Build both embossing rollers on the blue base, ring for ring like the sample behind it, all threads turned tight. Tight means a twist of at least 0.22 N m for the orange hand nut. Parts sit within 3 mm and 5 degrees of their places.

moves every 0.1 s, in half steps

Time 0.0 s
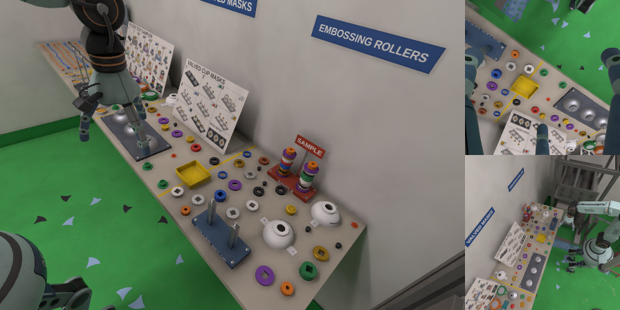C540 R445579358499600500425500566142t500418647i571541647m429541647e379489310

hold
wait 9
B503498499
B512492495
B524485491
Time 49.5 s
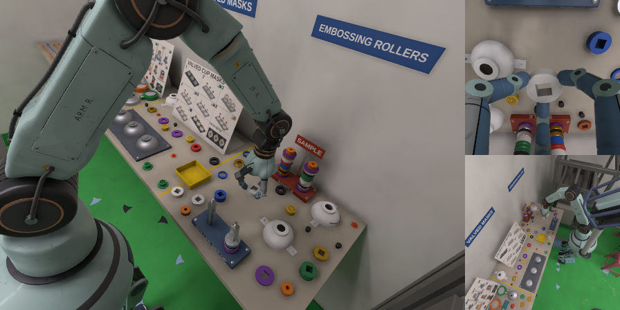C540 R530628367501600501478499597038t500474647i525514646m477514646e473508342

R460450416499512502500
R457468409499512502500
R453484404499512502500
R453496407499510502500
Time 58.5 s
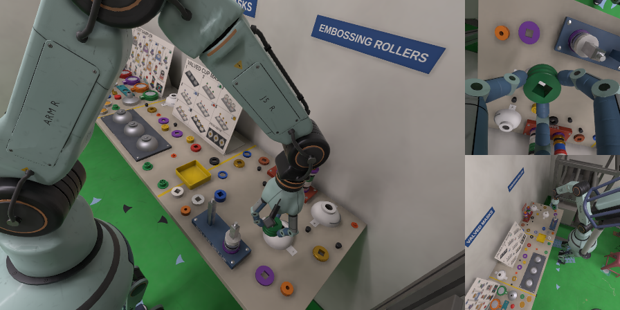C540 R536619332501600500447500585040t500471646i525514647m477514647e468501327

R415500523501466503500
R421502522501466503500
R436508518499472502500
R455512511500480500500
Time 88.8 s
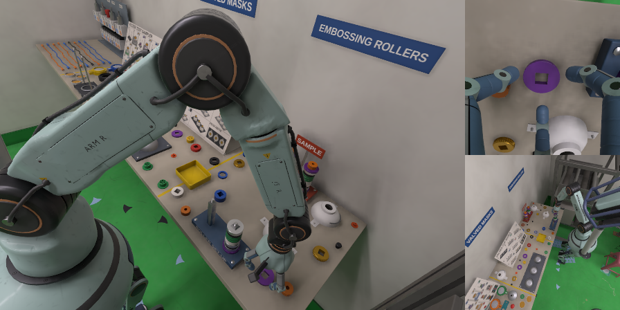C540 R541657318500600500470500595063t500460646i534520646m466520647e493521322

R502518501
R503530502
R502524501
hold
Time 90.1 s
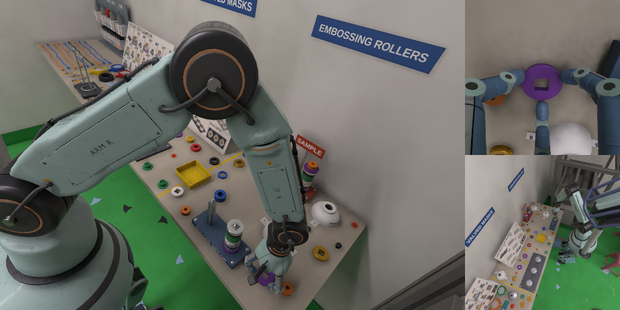C540 R541661319500600500470500595049t500467646i528516646m472516647e496524323

Rt500504500i496498500m504498500
Rt500499500m504498500
Rt500502500i497498499m503498499
Rt500506498i492496497m508495497
Rt500508498i491495497m509495497
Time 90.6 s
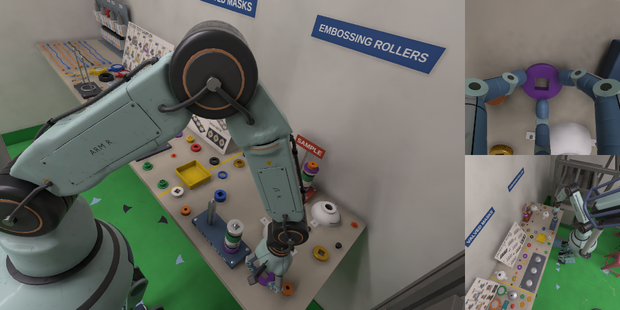C540 R541661319500600500470500595040t500471646i524514646m476513646e496524323

Rt500507498i492495497m509495497
Rt500506498i491495497m510495496
Rt500507498i490494496m511495496
R500498500t500508498i488494496m512494495
R500480500t500509497i487493495m513493494
R500456500i486493495m514493494
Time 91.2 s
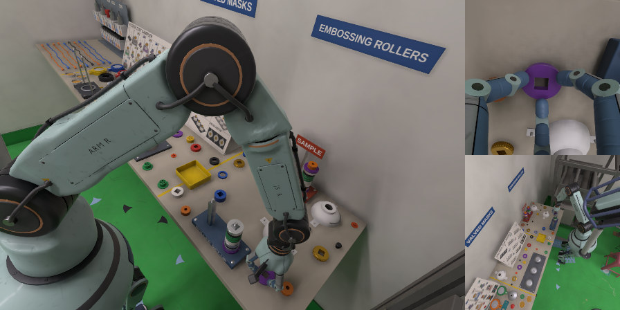C540 R541660319500600500470500595038t500473646i524513646m477513646e495523323

R499430502t500510496i485492494m515492493
R495412504
R490404508
R484404513
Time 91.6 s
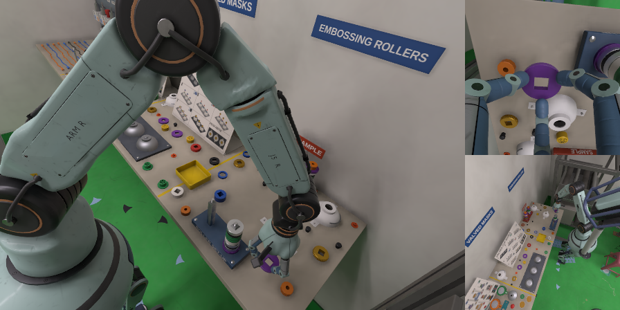C540 R539639320500600500470500595038t500473646i524513646m477513646e484512323

R473410523
R461418530
R448432540500502500500
R438446550
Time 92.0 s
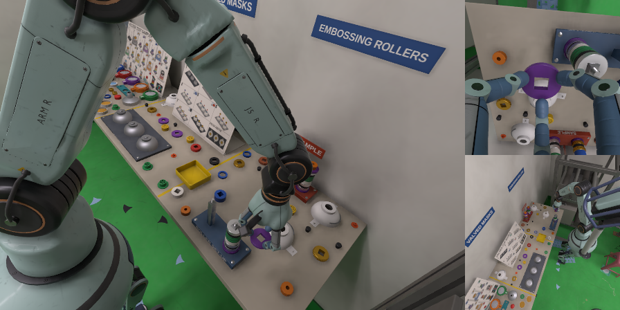C540 R530622327501600500471500596038t500473646i524513646m477512646e468501325

R430468555
R431486553
R451508537
R473524523
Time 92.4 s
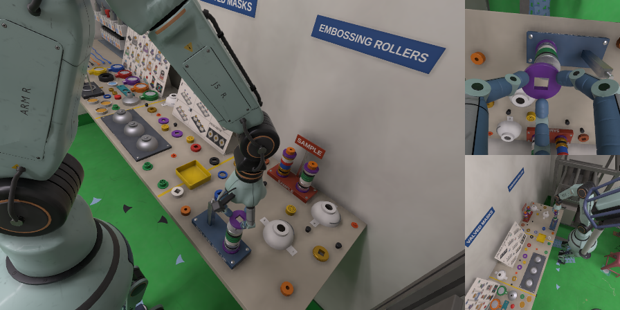C540 R517621337501600499471501596038t500473646i524513646m477513646e456496328

R489520509
hold
hold
R500508500502500501500
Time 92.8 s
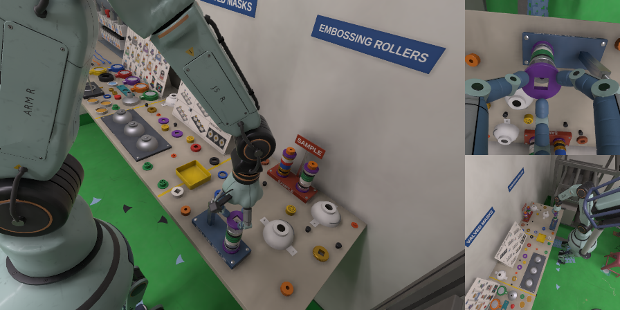C540 R516622338500600500471500596038t500473646i524513646m477512646e457496328

R499518502
R500522500
R500520500
R498518499
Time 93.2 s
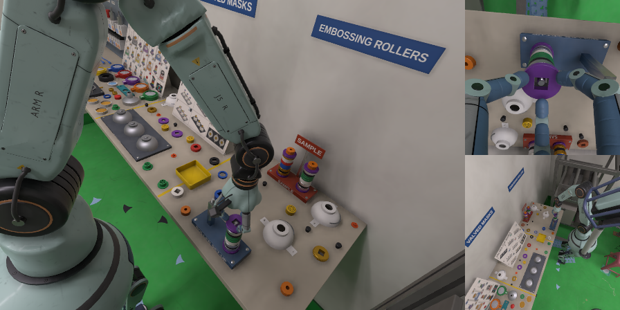C540 R516627338500600500471500596038t500473646i524513646m477512646e460497329

R498516499
R500510500
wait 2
R500500500i485492493
Rt500506498i490495496m510495496
Rt500498500i499500499m501501499
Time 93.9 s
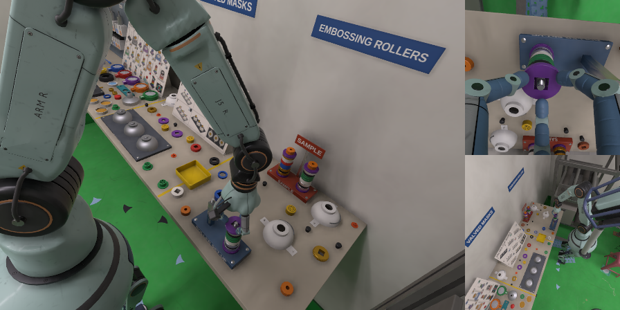C540 R516629338500600500471500596038t500473646i524513646m477512646e462498329

Rt500493500i506504500m494505500
Rt500492501i507505501m493505501
Ri507504501
Ri503502501
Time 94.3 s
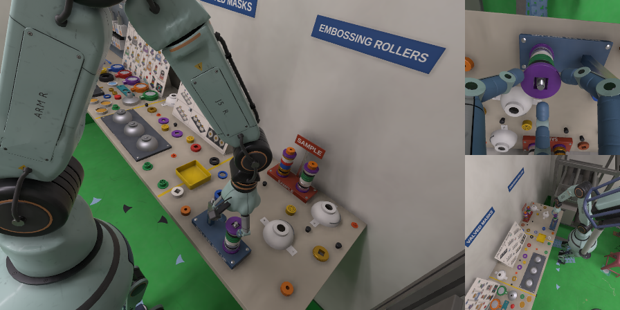C540 R516629338500600500471500596052t500465647i530517647m471517647e462498329

hold
R500496500
R503476499
R512458493499502502500
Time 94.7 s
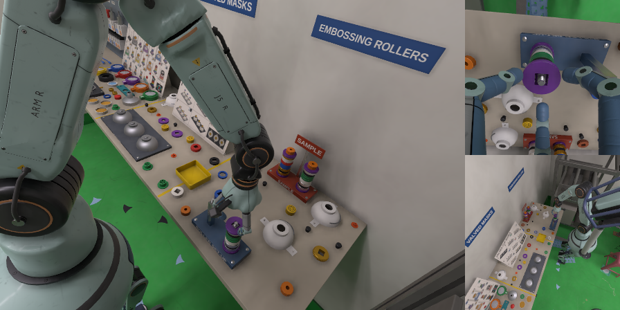C540 R516627338500600500471500596054t500465647i531518647m470517647e460498329

R541466470499504502500
R574484446500508500500
R589500434500512500500
R592508434500512500500
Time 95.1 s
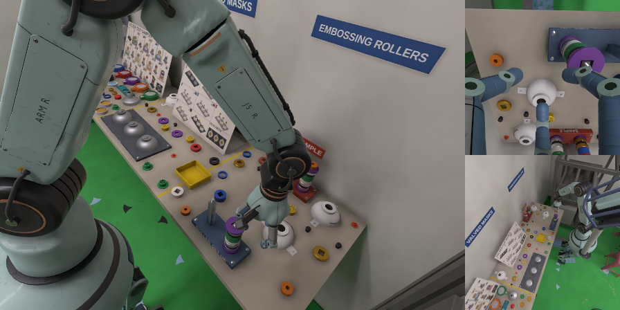C540 R532622326499600501478499597054t500465647i531518647m470517647e467500326

R588520436498512499500
R586536439498512499500
R573560447498512499500
R560580456499512497500
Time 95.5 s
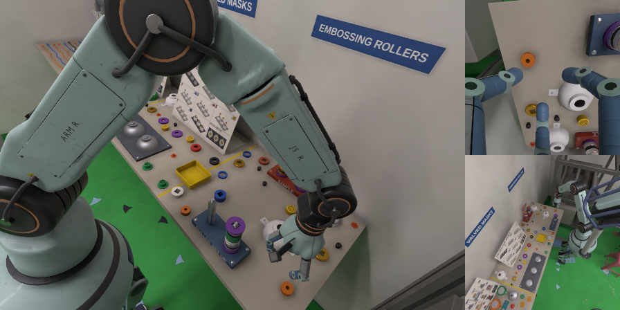C540 R550632314499600500487500599054t500465647i531518647m470517647e483511320

R541594470499512497500
R527602482499512497500
R513588492498508499500
R504568498498504499500
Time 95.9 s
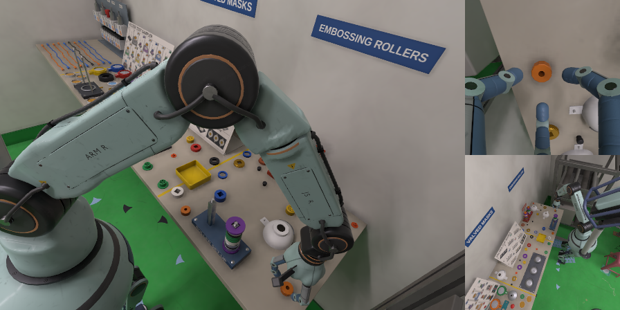C540 R555652310499600500494500600054t500465647i531518647m470517647e496524317

R500536500
hold
hold
hold
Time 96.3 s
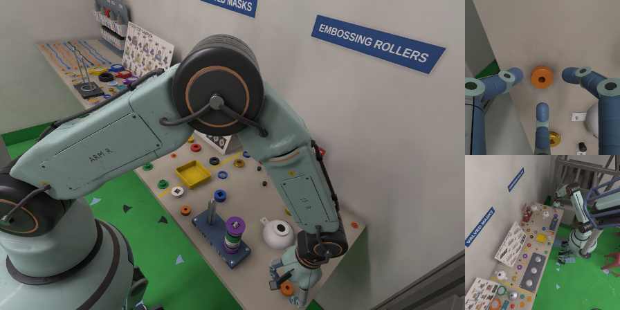C540 R555655310499600500494500600054t500465647i531518647m470517647e498527317

R503514502
R505528503
R503530502501500498500
R500526500
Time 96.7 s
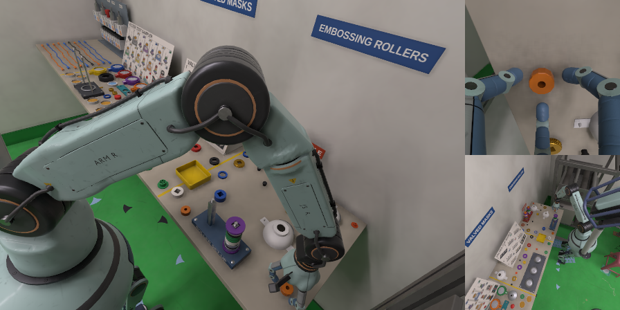C540 R556660310500600500494500600054t500465647i531518647m470517647e500530317

R498514499
hold
hold
Rt500505500i495497500m505497500
hold
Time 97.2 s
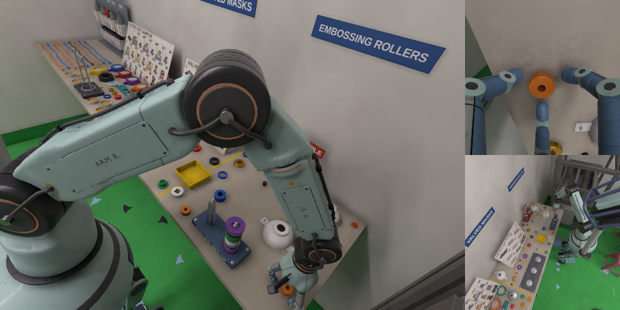C540 R555661310500600500494500600052t500466647i530517647m471517647e501531317

Rt500506500i495497500m505497500
Rt500506500i495497500m505497500
Rt500505500i495497500m505497500
Rt500506500i495497500m505497500
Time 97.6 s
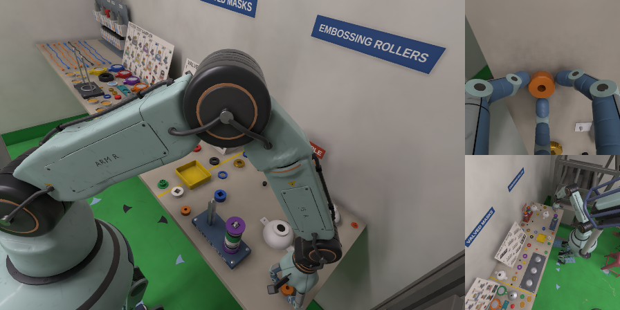C540 R555661310500600500494500600037t500473647i523514647m477513647e501531317

Rt500505500i495497500m505497500
Rt500506500i495497500m505497500
Rt500501500i497498500m505497500
Rt500505498i493496497m506496497
R500502500t500510495i487492493m512493493
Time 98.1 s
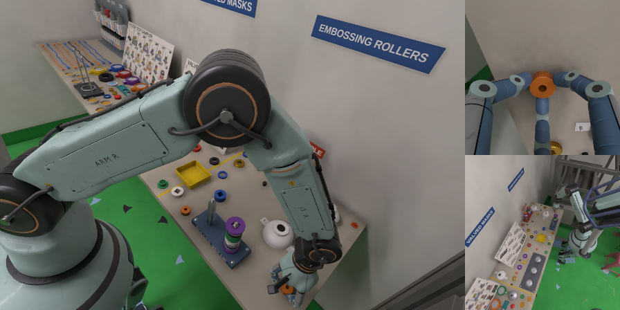C540 R555661310500600500494500600029t500477647i520511647m481511647e501531317

Rt500515493i482490490m517490490
R500490500t500514494
R500468500
R499442502500496500500
